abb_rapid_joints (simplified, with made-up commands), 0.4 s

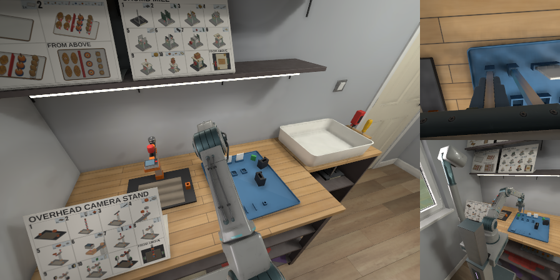R joints -2 61 -21 62 21 59 -20, 719 -94 81, 1 0 -100, 1 -100 0, 11. Torso joints 609. Base. Camera 7 124 776, 77 -24 -59, -30 -96 0
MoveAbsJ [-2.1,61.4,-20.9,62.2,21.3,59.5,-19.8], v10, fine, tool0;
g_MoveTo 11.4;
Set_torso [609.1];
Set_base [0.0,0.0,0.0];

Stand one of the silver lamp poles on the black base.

MoveAbsJ [-2.2,60.3,-21.1,62.1,20.9,60.8,-19.6], v20, fine, tool0;
g_MoveTo 0.3;
